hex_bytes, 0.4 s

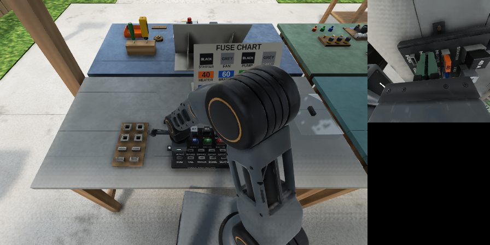R -17 647 339, 0 100 1, 0 -1 100, 4. Base. Head 8 54. Camera 702, 0 81 59, 100 0 0

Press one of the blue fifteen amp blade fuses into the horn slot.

8008007F38058047FFDAA800800800800800
